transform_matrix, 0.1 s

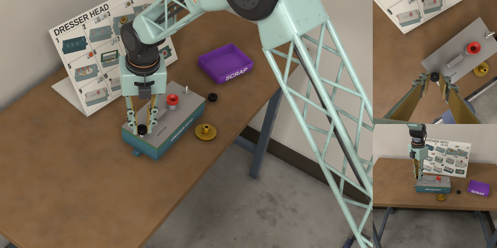R 834 -192 110, 0 0 -100, -70 -71 0, 28. Camera 202 599 1249, 35 -57 -74, -81 -58 7
matrix: 0.711 -0.703 0.005 0.834 -0.703 -0.711 -0.002 -0.192 0.005 -0.002 -1.000 0.110; gripper: 0.028

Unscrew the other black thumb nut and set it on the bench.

matrix: 0.810 -0.587 0.005 0.834 -0.587 -0.810 0.003 -0.191 0.002 -0.005 -1.000 0.110; gripper: 0.040
